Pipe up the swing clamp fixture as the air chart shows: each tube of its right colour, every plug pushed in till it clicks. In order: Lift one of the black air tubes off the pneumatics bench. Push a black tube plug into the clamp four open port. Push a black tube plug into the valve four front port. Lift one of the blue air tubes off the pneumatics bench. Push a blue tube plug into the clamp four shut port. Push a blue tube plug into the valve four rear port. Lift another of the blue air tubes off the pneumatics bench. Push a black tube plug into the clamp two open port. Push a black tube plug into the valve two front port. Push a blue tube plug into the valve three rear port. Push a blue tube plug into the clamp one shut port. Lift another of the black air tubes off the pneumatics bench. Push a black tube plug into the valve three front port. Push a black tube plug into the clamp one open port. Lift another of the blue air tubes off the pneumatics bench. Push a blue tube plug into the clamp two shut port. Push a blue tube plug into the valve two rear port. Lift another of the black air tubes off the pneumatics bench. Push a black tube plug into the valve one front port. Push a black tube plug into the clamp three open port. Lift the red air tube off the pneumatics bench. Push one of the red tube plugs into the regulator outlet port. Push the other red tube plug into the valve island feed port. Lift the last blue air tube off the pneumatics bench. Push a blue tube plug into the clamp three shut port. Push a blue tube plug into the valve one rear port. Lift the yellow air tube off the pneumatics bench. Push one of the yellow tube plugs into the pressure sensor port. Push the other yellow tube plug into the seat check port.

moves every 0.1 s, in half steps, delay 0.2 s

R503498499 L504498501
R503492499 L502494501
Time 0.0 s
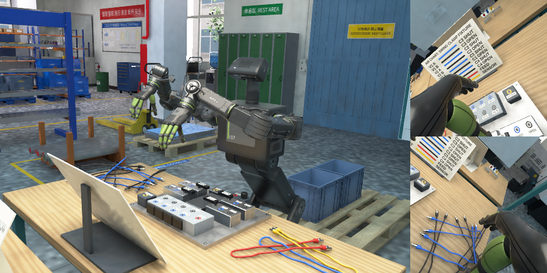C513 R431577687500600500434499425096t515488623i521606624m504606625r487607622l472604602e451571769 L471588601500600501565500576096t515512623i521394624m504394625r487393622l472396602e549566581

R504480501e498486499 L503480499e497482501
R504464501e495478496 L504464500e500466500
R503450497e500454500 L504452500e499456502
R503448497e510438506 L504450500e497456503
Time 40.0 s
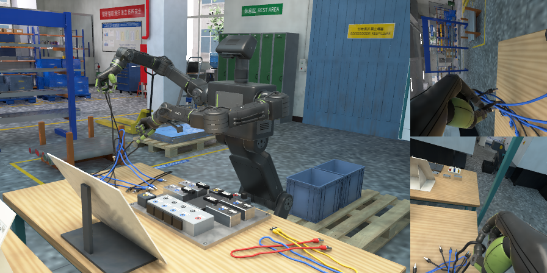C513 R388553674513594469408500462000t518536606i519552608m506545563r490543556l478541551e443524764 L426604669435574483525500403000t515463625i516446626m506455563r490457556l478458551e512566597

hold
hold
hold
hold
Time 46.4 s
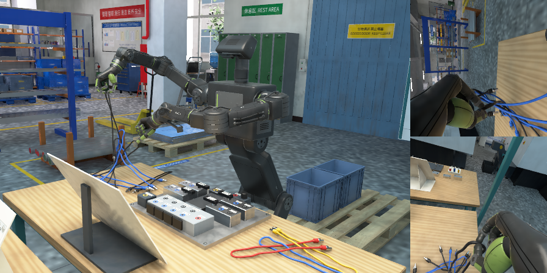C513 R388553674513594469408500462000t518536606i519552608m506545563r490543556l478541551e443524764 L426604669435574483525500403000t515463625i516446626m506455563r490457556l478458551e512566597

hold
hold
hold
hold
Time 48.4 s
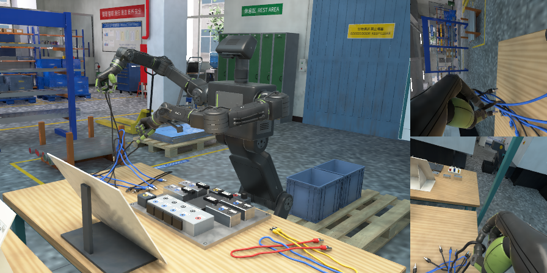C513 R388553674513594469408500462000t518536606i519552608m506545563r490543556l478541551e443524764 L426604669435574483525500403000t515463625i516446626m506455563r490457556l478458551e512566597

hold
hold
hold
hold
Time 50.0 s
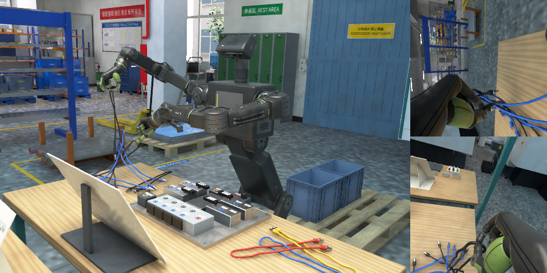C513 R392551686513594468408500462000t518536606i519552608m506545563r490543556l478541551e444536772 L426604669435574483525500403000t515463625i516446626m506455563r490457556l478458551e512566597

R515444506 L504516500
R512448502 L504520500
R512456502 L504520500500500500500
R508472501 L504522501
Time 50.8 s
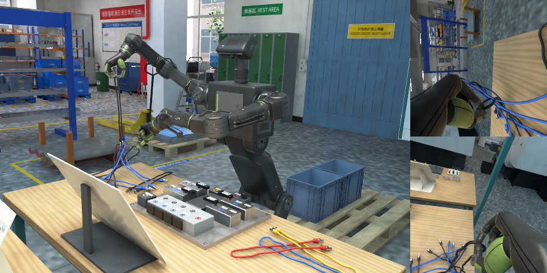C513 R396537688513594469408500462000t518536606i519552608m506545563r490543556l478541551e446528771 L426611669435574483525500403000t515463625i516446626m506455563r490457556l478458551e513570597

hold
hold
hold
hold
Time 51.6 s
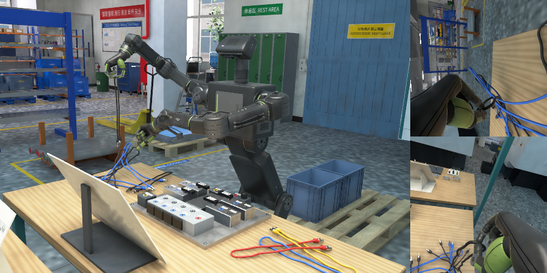C513 R396537688513594469408500462000t518536606i519552608m506545563r490543556l478541551e446528771 L426612669435574483525500403000t515464625i517447626m506455563r490457556l478458551e513570597

hold
hold
hold
hold
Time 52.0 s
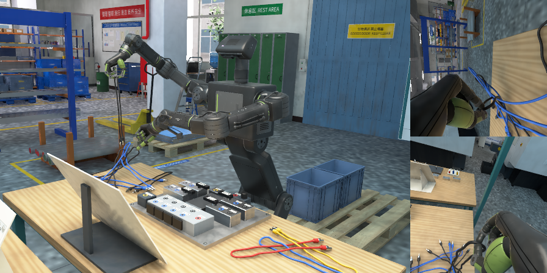C513 R396537688513594469408500462000t518536606i519552608m506545563r490543556l478541551e446528771 L426612669435574483525500403000t515464625i517447626m506455563r490457556l478458551e513570597

hold
hold
hold
hold
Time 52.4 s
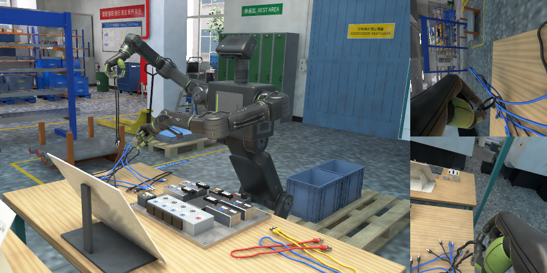C513 R396537688513594469408500462000t518536606i519552608m506545563r490543556l478541551e446528771 L426612669435574483525500403000t515464625i517447626m506455563r490457556l478458551e513570597

hold
hold
hold
hold
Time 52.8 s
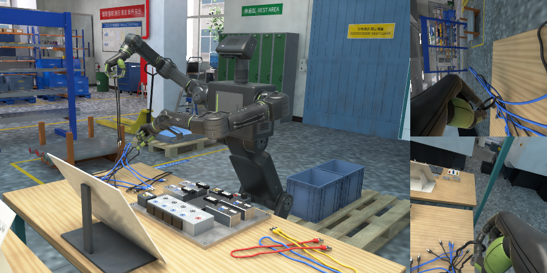C513 R396537688513594469408500462000t518536606i519552608m506545563r490543556l478541551e446528771 L426612669435574483525500403000t515464625i517447626m506455563r490457556l478458551e513570597

hold
hold
hold
hold
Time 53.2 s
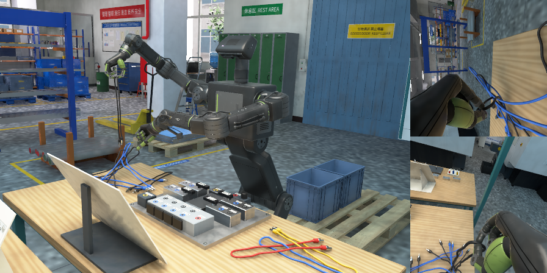C513 R396537688513594469408500462000t518536606i519552608m506545563r490543556l478541551e446528771 L426612669435574483525500403000t515464625i517447626m506455563r490457556l478458551e513570597

hold
hold
hold
hold
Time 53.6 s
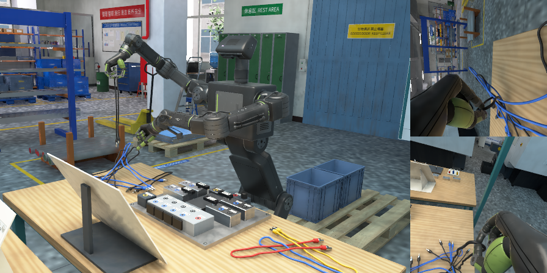C513 R396537688513594469408500462000t518536606i519552608m506545563r490543556l478541551e446528771 L426612669435574483525500403000t515464625i517447626m506455563r490457556l478458551e513570597

hold
hold
hold
hold
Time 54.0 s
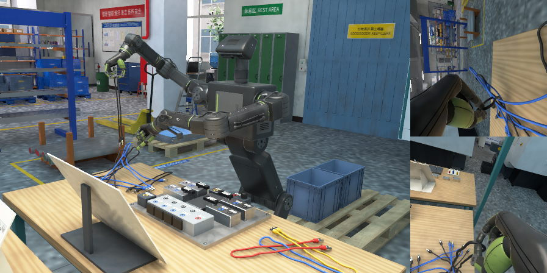C513 R396537688513594469408500462000t518536606i519552608m506545563r490543556l478541551e446528771 L426612669435574483525500403000t515464625i517447626m506455563r490457556l478458551e513570597

hold
hold
hold
hold
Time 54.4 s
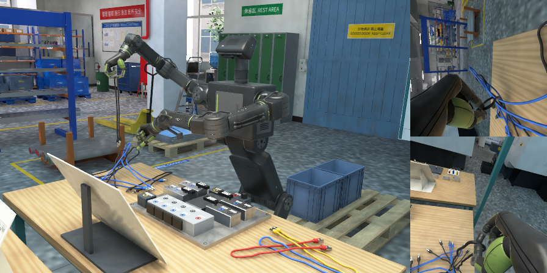C513 R396537688513594469408500462000t518536606i519552608m506545563r490543556l478541551e446528771 L426612669435574483525500403000t515464625i517447626m506455563r490457556l478458551e513570597

hold
hold
hold
hold
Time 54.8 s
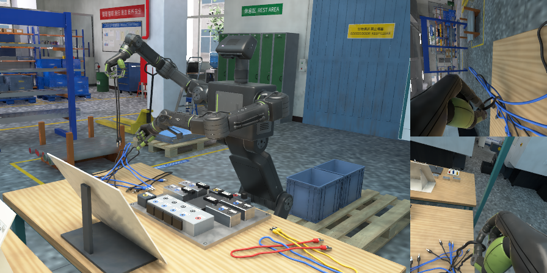C513 R396537688513594469408500462000t518536606i519552608m506545563r490543556l478541551e446528771 L426612669435574483525500403000t515464625i517447626m506455563r490457556l478458551e513570597

hold
hold
hold
hold
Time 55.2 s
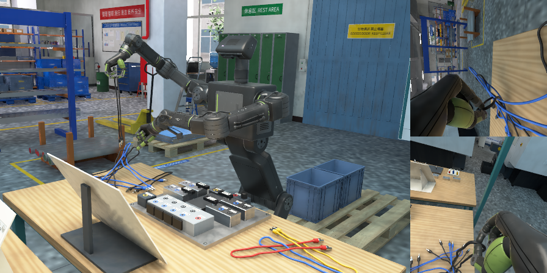C513 R396537688513594469408500462000t518536606i519552608m506545563r490543556l478541551e446528771 L426612669435574483525500403000t515464625i517447626m506455563r490457556l478458551e513570597

hold
hold
hold
hold
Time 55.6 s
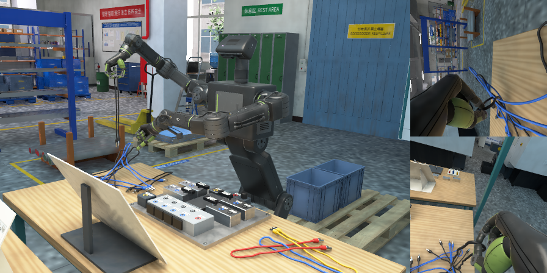C513 R396537688513594469408500462000t518536606i519552608m506545563r490543556l478541551e446528771 L426612669435574483525500403000t515464625i517447626m506455563r490457556l478458551e513570597

hold
hold
hold
hold
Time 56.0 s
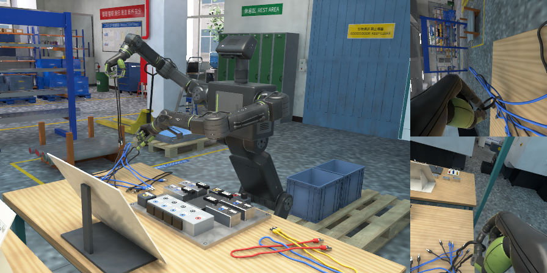C513 R396537688513594469408500462000t518536606i519552608m506545563r490543556l478541551e446528771 L426612669435574483525500403000t515464625i517447626m506455563r490457556l478458551e513570597

hold
hold
hold
hold
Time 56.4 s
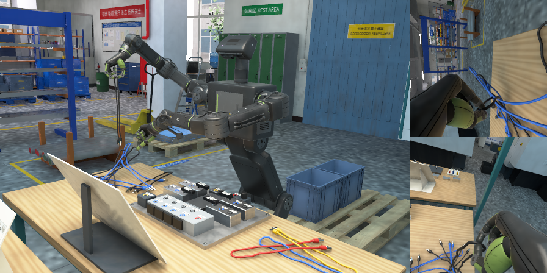C513 R396537688513594469408500462000t518536606i519552608m506545563r490543556l478541551e446528771 L426612669435574483525500403000t515464625i517447626m506455563r490457556l478458551e513570597

hold
hold
hold
hold
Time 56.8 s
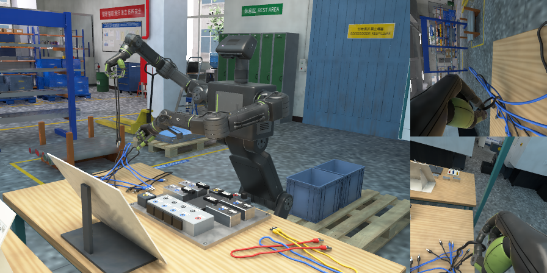C513 R396537688513594469408500462000t518536606i519552608m506545563r490543556l478541551e446528771 L426612669435574483525500403000t515464625i517447626m506455563r490457556l478458551e513570597

L509512510
L517530522
L524546533e503554520
L527554536e508568524
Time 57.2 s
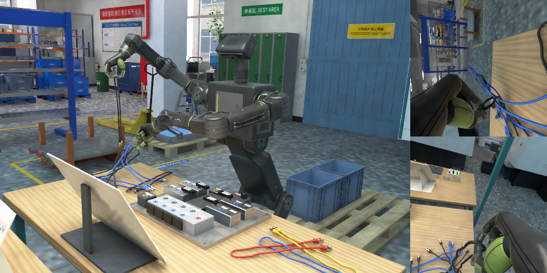C513 R396537688513594469408500462000t518536606i519552608m506545563r490543556l478541551e446528771 L427614670435574483526500403000t515464625i517447626m506455563r490457556l478458551e513573598

L526560534e507562526
L524562531e513564528
L521564528e517572533
L520566525500502500500e522574537
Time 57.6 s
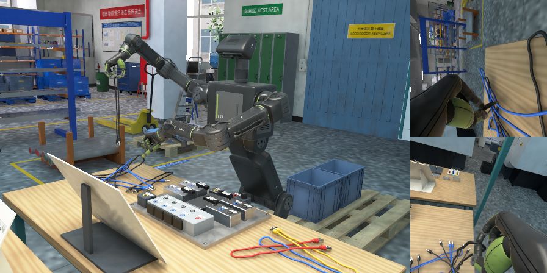C513 R396537688513594469408500462000t518536606i519552608m506545563r490543556l478541551e446528771 L431626677435574483526500403000t515464625i517447626m506455563r490457556l478458551e515588603

L517564522e525568535
L513558516
L511546511
L508534507
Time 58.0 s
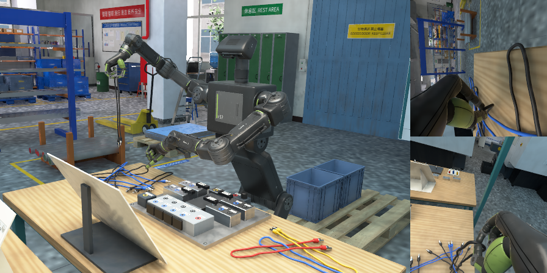C513 R396537688513594469408500462000t518536606i519552608m506545563r490543556l478541551e446528771 L435642683435574483525500403000t515464625i517447626m506455563r490457556l478458551e520601610

L505520504t501490496i501509497m500500502r500501502l500501501
Lt501502498i500496499m500501507r500501504l501501503
Lt500509499i498483501m500501507r500503507l501502507
Lt501510500i499484499m500500506r500502507l500501504
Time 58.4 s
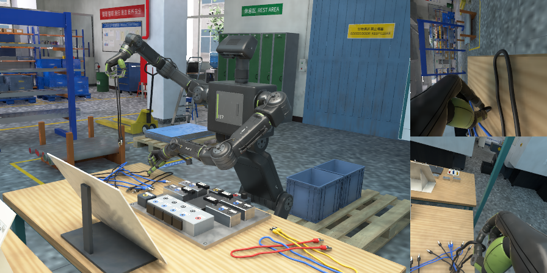C513 R396537688513594469408500462000t518536606i519552608m506545563r490543556l478541551e446528771 L436645684435574484525501403000t515465625i516448626m506456564r490457557l478459551e521604612

Lm500500505r500501505
Lt500503500i500497499l500500502
Lr500500502
L506492500i500501500
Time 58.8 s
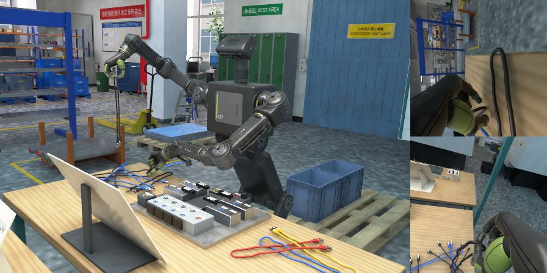C513 R395537688513594469408500462000t518536606i519552608m506545563r490543556l478541551e446528771 L435647684435574483525500403015t515474625i515432625m506456573r490460565l478460557e522604612

L514480503l500500501
L523462502
L531442497
L536430486499498497500
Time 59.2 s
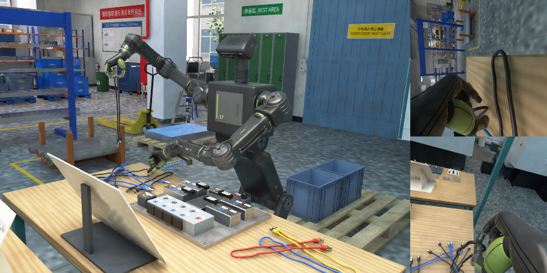C513 R396537688513594469408500462000t518536606i519552608m506545563r490543556l478541551e446528771 L437644684435574483525500403015t515474624i515432625m506456574r490460566l478460559e522604610

L533420470502492488500l501501501
L530416456506484479500e486444458
L526416444510480474500e479410445
L523420436511480472500e486402441
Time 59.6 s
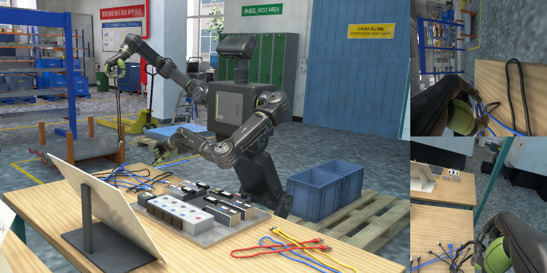C513 R396537688513594469408500462000t518536606i519552608m506545563r490543556l478541551e446528771 L444629679440578482529500404015t515474624i516432625m506456574r490460566l479461559e522596602

L524428428511480472500e503424448
L526436422513480473500
L528446417513480473500
L530456411515480473500
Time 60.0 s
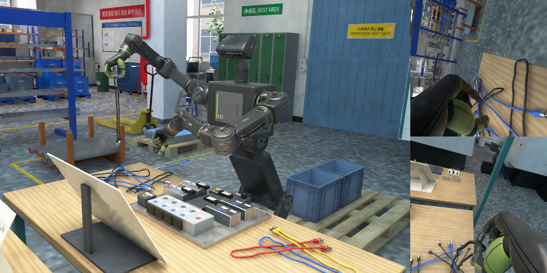C513 R395537688513594469408500462000t518536606i519552608m506545563r490543556l478541551e446528771 L450614665459589481542500409015t515474624i516432625m506456574r490460566l479461560e523580589

L530468406515480473500
L531476403516480476500e549498461
L531484403518480477500e555506463
L532492401518480477500e554502467
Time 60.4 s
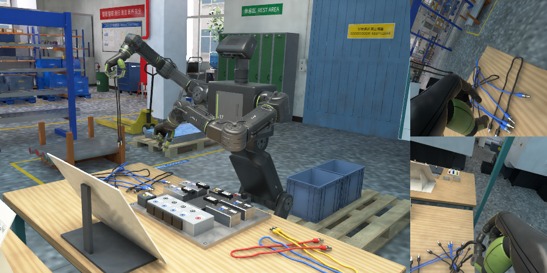C513 R396537688513594469408500462000t518536606i519552608m506545563r490543556l478541551e446528771 L457606646480597487555500417015t515474624i516432625m506456574r490460566l479461560e533577579

L532492401518480477500e549500472
L531494403518480477500e548500476
L531496409517482479500e545498479
L529494415517484483500
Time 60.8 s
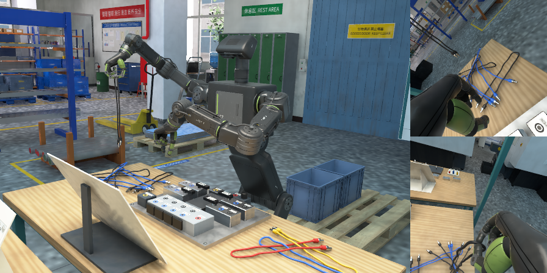C513 R396537688513594469408500462000t518536606i519552608m506545563r490543556l478541551e446528771 L464604625498600499567500426015t515474624i516432625m506456574r490460566l479461560e545577572

L526494428514486486500
L520496443511488489500
L512498468507494494500
hold
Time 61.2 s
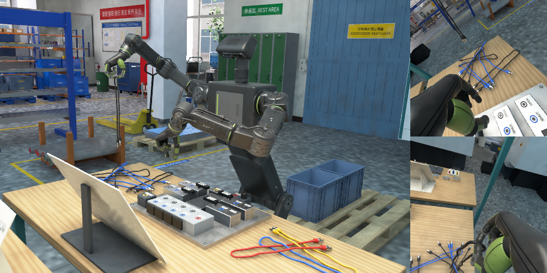C513 R396537688513594469408500462000t518536606i519552608m506545563r490543556l478541551e446528771 L470603608510599511575500434015t515474624i516432625m506456574r490460566l479461560e553577569

hold
hold
hold
hold
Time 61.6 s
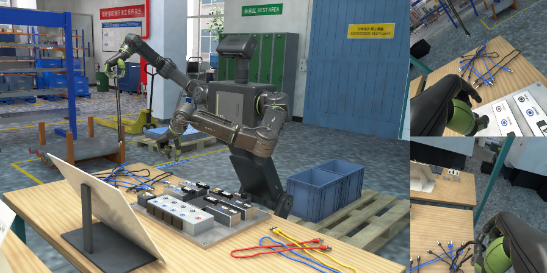C513 R396537688513594469408500462000t518536606i519552608m506545563r490543556l478541551e446528771 L471603606511598513576500435015t515474624i516432625m506456574r490460566l479461560e553577569

hold
hold
hold
hold
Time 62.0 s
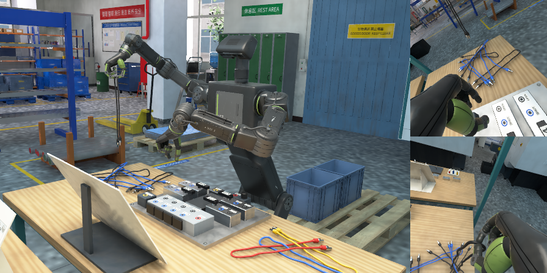C513 R396537688513594469408500462000t518536606i519552608m506545563r490543556l478541551e446528771 L471603606511598513576500435015t515474624i516432625m506456574r490460566l479461560e553577569

hold
hold
hold
hold
